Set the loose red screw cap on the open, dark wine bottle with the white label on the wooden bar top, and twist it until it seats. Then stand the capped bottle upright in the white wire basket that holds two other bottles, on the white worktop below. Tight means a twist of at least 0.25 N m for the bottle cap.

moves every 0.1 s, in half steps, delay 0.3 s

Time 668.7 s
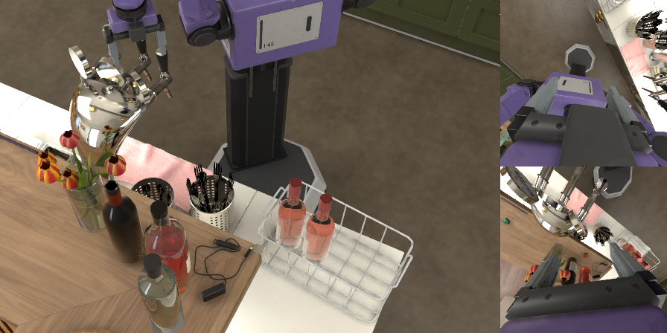C556 R444776508500600500595500532094e470767574 L542776560500600500405500468094e586766617

hold
R503506496503496505500
R507516488509488514497
R513530476516476524500
R520544464525464533497
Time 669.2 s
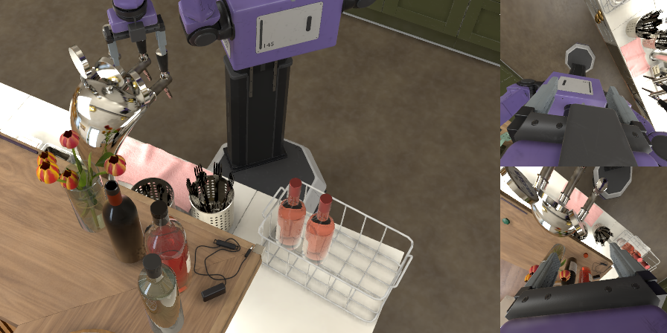C556 R444776508500600500595500532094e470767574 L542776560500600500405500468094e586766617

R522556454530456539500
R522566449534450543497
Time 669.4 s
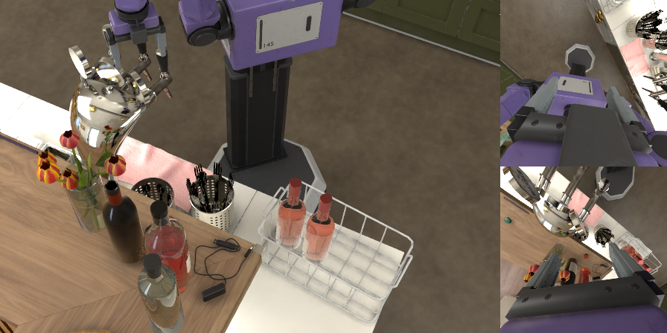C556 R444777508496600502594503535091e470767573 L542776561500600500405500468094e586766617

R519574447536446543500
R517580443535442541495
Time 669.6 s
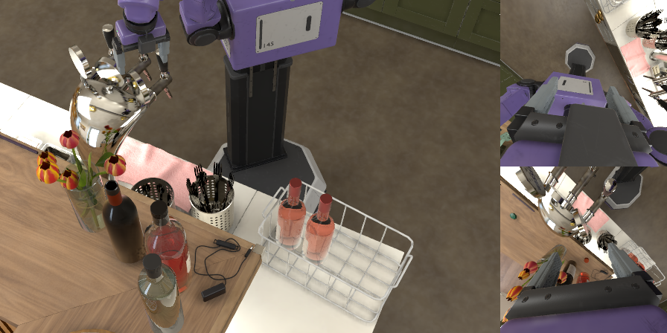C556 R446782504484598510587510548088e475768569 L542776560500600500405500468094e586766617

R513590440534438539500
R511600435531436536495
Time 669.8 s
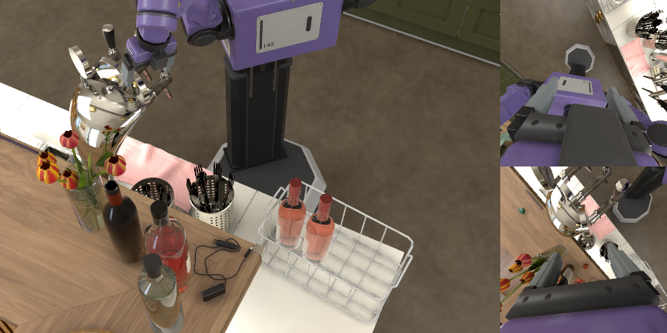C556 R447787500471594516578514561085e479770566 L542776560500600500405500468094e586766617

R510610429523434533500
R515616424513434532495e526506499
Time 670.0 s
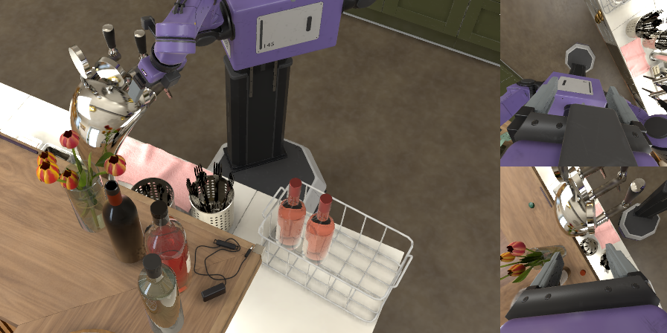C556 R448794495458589519565515574080e482772563 L542776560500600500405500468094e586766617

R517620421504434531500
R524622422497434530496
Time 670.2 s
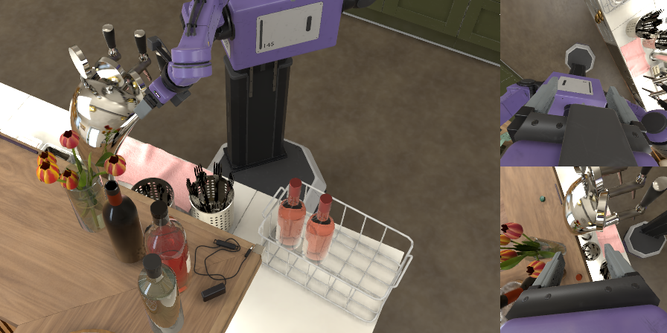C556 R449800491449584519554514583075e483772563 L542776560500600500405500468094e586766617

R531622421493434532500
R535620421494432534497
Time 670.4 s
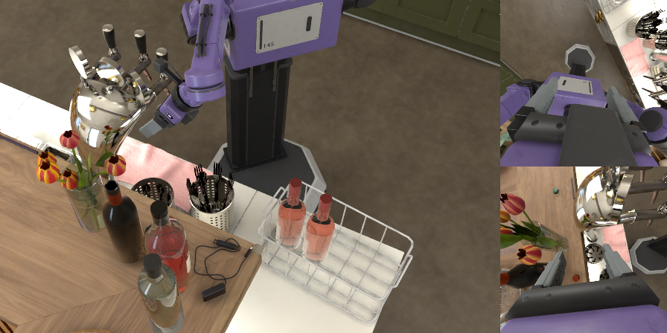C556 R450809485439578513537514592070e485773562 L542776560500600500405500468094e586766617

R537620425497432535500
R539622428502430537500
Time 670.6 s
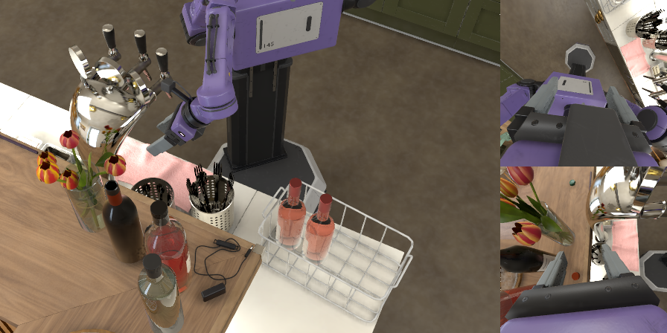C556 R452821477429571498514517598066e488774562 L542776560500600500405500468094e586766617

R539618439508432536500e547532477
R537614449513436536497e543534475
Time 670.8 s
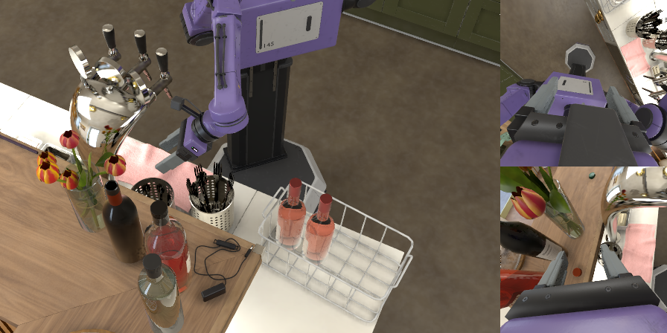C556 R454831471424563484494518598063e490775561 L542776560500600500405500468094e586766617

R533598462515444531500
R527580474514456524500e517524476
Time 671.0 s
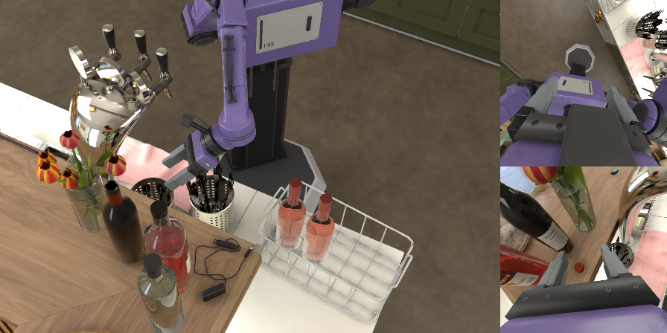C556 R457840465423556470474515595063e493777559 L542776560500600500405500468094e586766617

R519554484510470515500e505514482
R509530491506484508500e499508489
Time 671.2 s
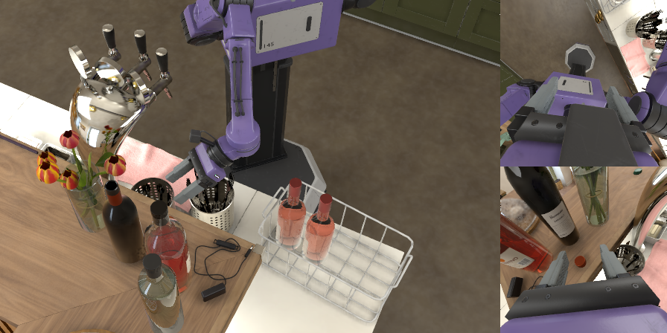C556 R460849462423550460458507590060e497780557 L542776560500600500405500468094e586766617

hold
R500502500
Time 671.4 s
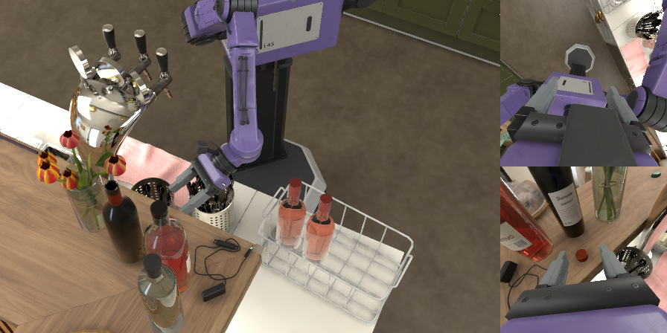C556 R462854460425547454449502586060e498782555 L542776560500600500405500468094e586766617

hold
hold
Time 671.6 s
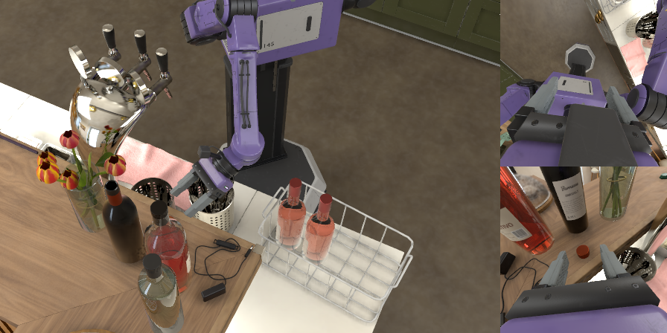C556 R463856460426547452446500584060e498782554 L542776560500600500405500468094e586766617

hold
R496500497
R485508487
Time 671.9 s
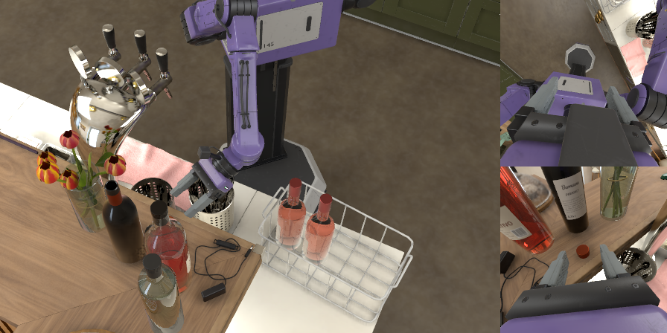C556 R463856460426547452446500584060e498782554 L542776560500600500405500468094e586766617

R473518475
R459534464
R453546458
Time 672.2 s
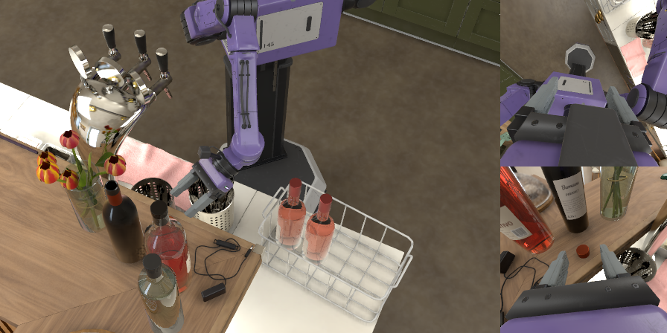C556 R463856460426547452446500584060e498782554 L542776560500600500405500468094e586766617

R456550464
R467546474 L500500500
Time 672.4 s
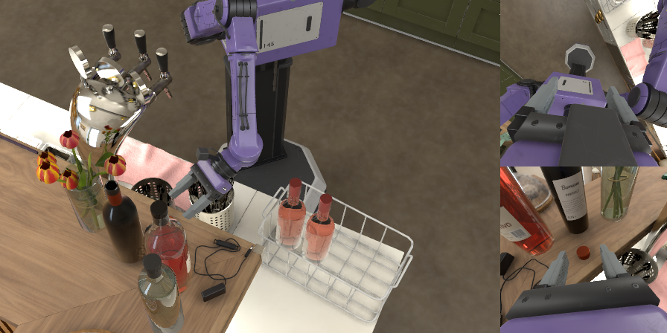C556 R461857458426547452446500584060e497783553 L542776560500600500405500468094e586766617

R482532486
R491516495
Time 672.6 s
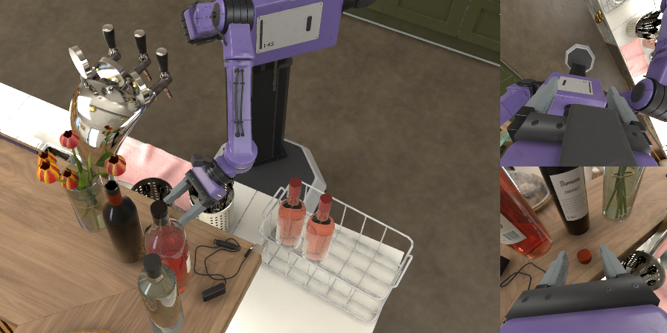C556 R457860455426547453446500584060e495785549 L542776560500600500405500468094e586766617

hold
hold
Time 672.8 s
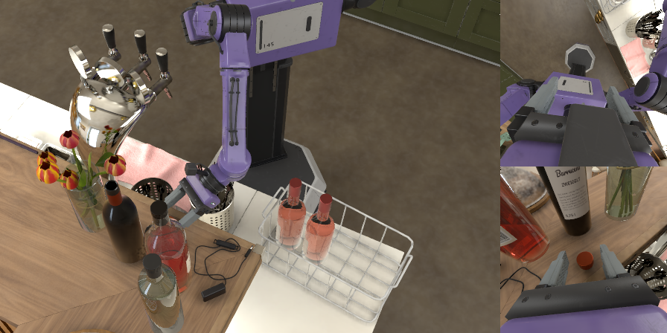C556 R454864452426547453446500584060e494788546 L542776560500600500405500468094e586766617

hold
R500500500500500500460
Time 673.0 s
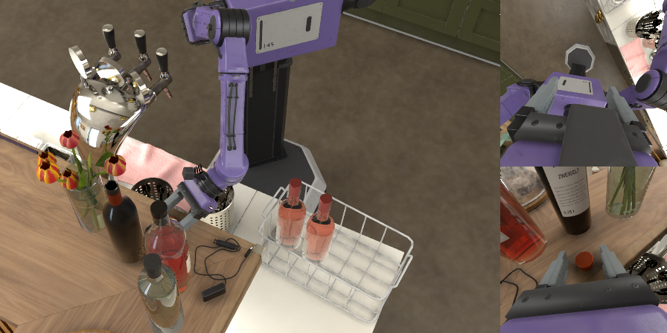C556 R453866452426547453446500584060e494789544 L542776560500600500405500468094e586766617

R500500500500500500460
R500500500500500500460
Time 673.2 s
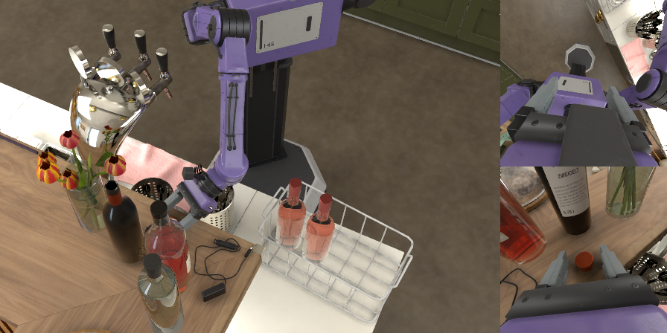C556 R453866452426547452446500584060e494789544 L542776560500600500405500468094e586766617

R501500502500500500469
hold
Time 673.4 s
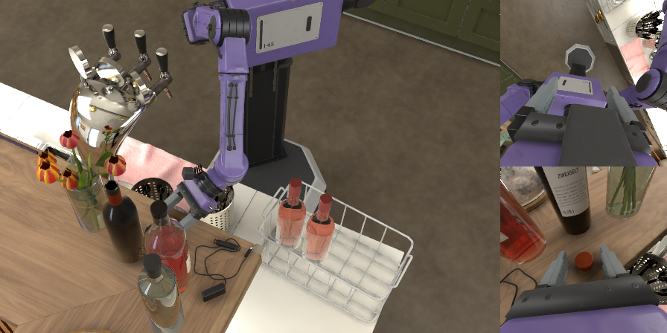C556 R453866452426547452446500584043e494789544 L542776560500600500405500468094e586766617

hold
hold
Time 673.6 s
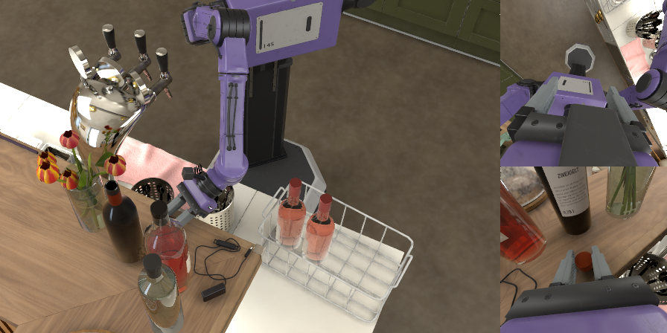C556 R453866452426547452446500584032e494789544 L542776560500600500405500468094e586766617

R500474500
R500444500
R499406498
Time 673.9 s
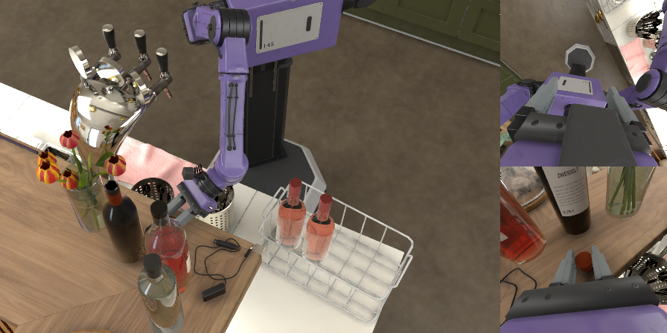C556 R453866452426547452446500584032e494789544 L542776560500600500405500468094e586766617

R497380499e481452543
R494362496e478452546
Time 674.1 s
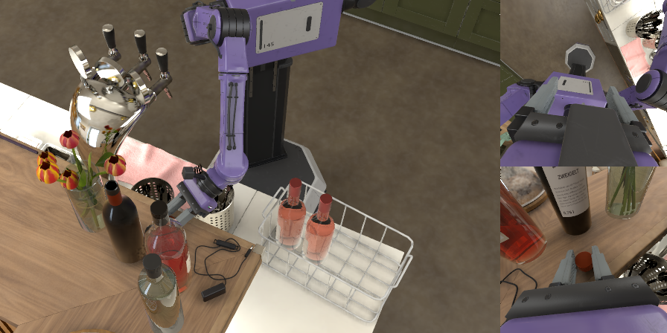C556 R453865452426547452446500584032e494789545 L542776560500600500405500468094e586766617

R493356495
R492352493
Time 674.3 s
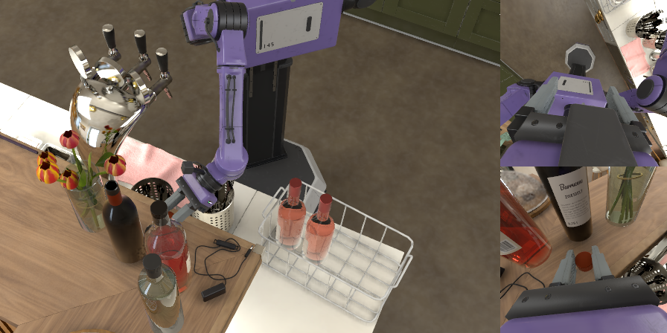C556 R453858451426547452446500584032e492786547 L542776560500600500405500468094e586766617

R491352491
R489352490
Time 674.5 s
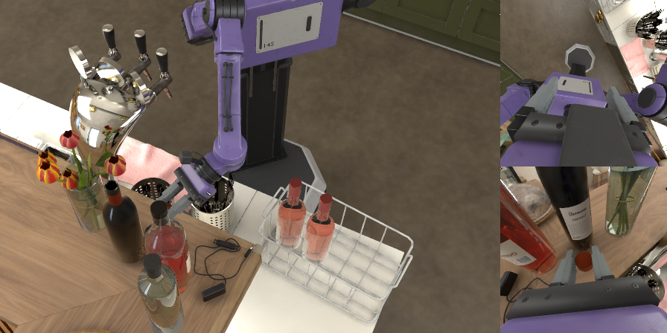C556 R452844451426547452446500584032e490780552 L542776560500600500405500468094e586766617

R489352490
R489352492e483486515
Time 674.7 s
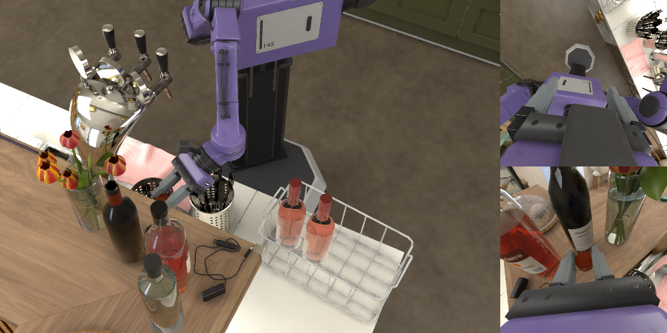C556 R452832450426547452446500584032e487777555 L542776560500600500405500468094e586766617

R489352490e486492509
R481358485
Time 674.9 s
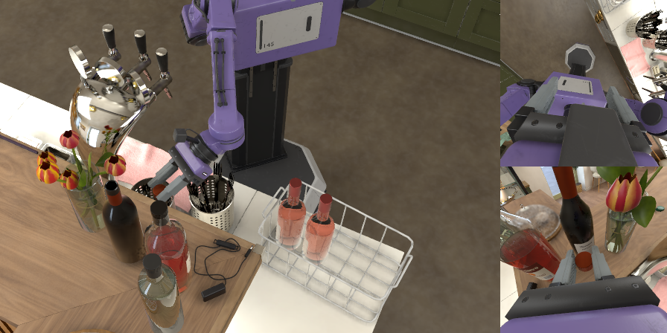C556 R451820450426547453446500584032e484775557 L542776560500600500405500468094e586766617

R469372477
R457404472
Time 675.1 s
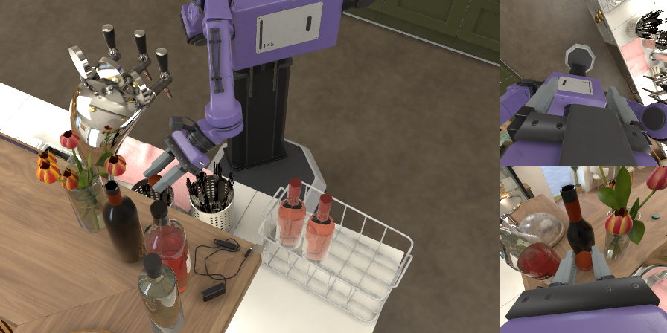C556 R450809449426547453446500584032e483775558 L542776560500600500405500468094e586766617

R451438468
R461468474
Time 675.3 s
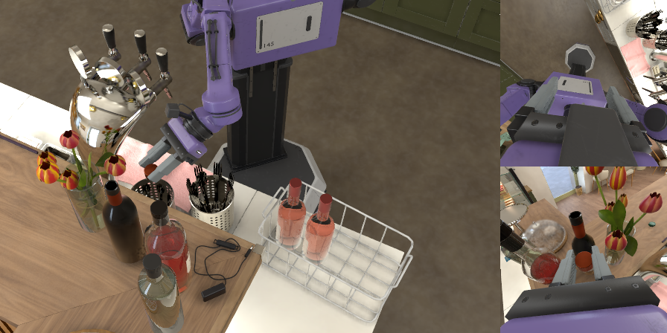C556 R449800448426547453446500584032e483775558 L542776560500600500405500468094e586766617

hold
hold
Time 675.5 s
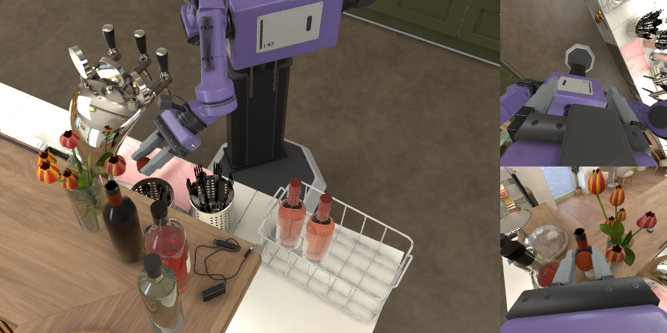C556 R444791445426548453446500584032e479776554 L542776560500600500405500468094e586766617

hold
hold
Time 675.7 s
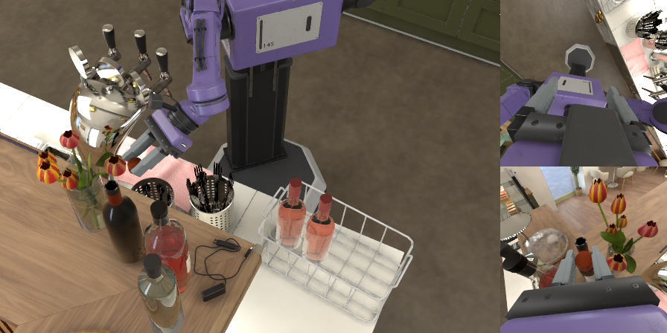C556 R442790443426548453446500584032e478778552 L542776560500600500405500468094e586766617

hold
R486502485492500511500
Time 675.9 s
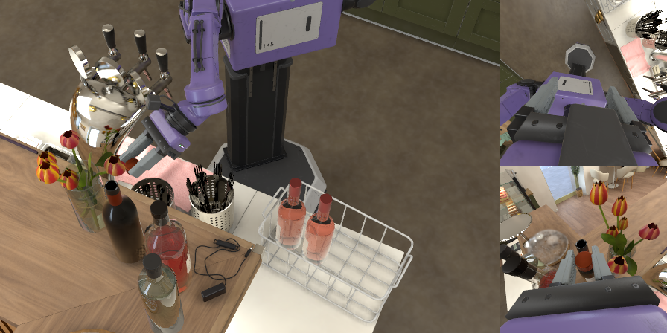C556 R442789443426547453446500584032e478778552 L542776560500600500405500468094e586766617

R472502469484500523500
R461504461478500533500
